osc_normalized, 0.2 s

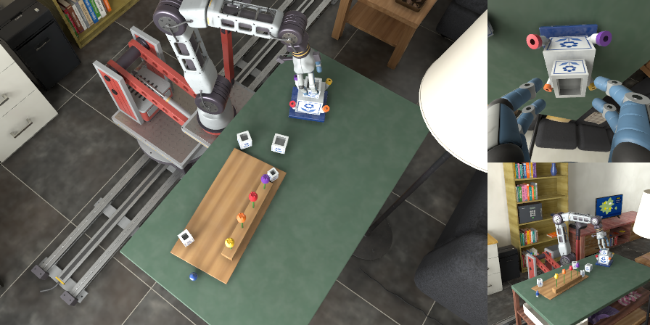R 655 141 1001, 32 16 -93, -43 90 0, 75, tips 18 -46 147, 18 45 146, -18 45 146, -18 -45 147. Base. Camera 973 -659 2158, -26 32 -91, 81 59 -2

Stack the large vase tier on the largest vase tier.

[-0.027, -0.187, 0.110, -0.005, 0.012, -0.023, -0.20, 0.000, 0.000, 0.000, 0.000, 0.000, 0.000, 0.000, 0.000, 0.000, 0.000, 0.000, 0.000, 0.000, 0.000, 0.000]
